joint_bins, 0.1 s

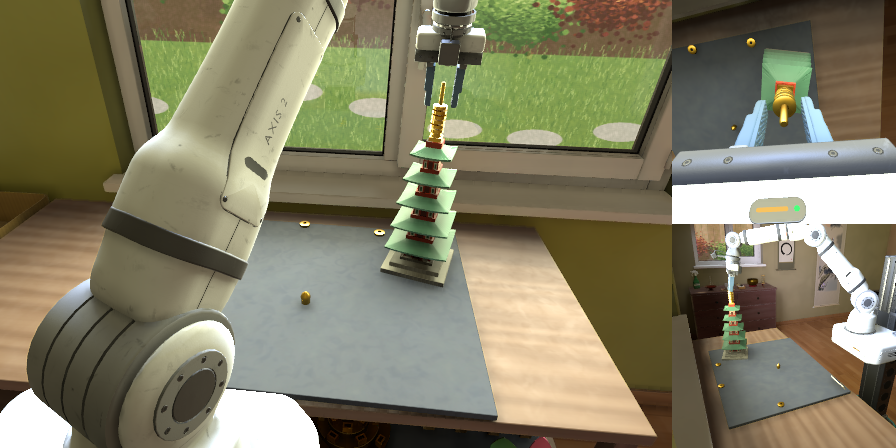R joints 26 37 63 3 71 -21, 674 -284 385, 16 -2 -99, -10 -99 0, 37. Torso joints 486. Base. Camera -159 -167 600, 86 7 -51, 10 -99 2

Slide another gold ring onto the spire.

128 127 119 128 138 129 85 128 128 128 128
